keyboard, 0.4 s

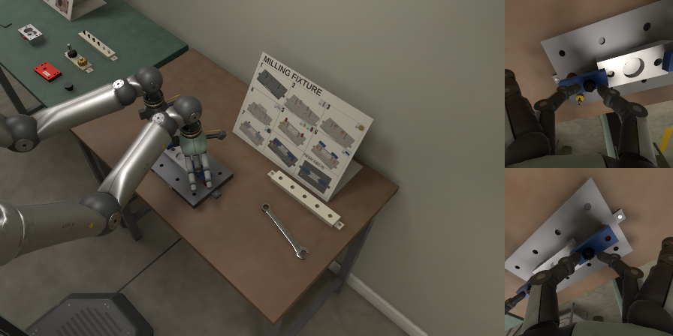R -171 1063 799, 0 100 0, 23 0 -97, 24, tips 0 -22 145, 23 102 130, 0 20 146, -23 101 131. L -287 1064 912, 0 100 -1, 43 -1 -90, 25, tips 0 23 145, 23 -103 129, 0 -20 146, -23 -100 132. Base. Camera 1158, 0 81 59, 100 0 0

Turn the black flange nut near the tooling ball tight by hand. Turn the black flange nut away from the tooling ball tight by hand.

R> w1 q48 x1 L> s1 q48 x1 ring 0 -1 -1
